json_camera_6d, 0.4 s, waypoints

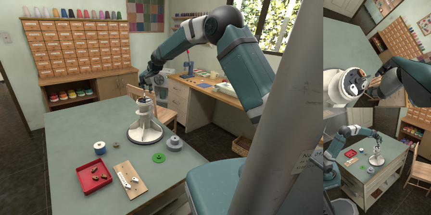R -83 -103 930, 8 79 60, -70 -39 60, 21, tips 16 21 124, 15 72 125, 6 43 73. Base. Camera 635, 2 -89 -46
{"arm": {"position": [-0.083, -0.103, 0.930], "rotation": [-0.710, 0.472, -0.523, -0.700, -0.385, 0.602], "gripper": 0.021, "thumb": [0.016, 0.021, 0.124], "index": [0.015, 0.072, 0.125], "middle": [0.006, 0.043, 0.073]}, "base": [0.000, 0.000, 0.000]}

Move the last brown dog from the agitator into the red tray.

{"arm": {"position": [-0.097, -0.125, 0.914], "rotation": [-0.740, 0.419, -0.527, -0.671, -0.397, 0.627], "gripper": 0.021, "thumb": [0.015, 0.021, 0.124], "index": [0.015, 0.072, 0.125], "middle": [0.006, 0.043, 0.074]}, "base": [0.000, 0.000, 0.000]}
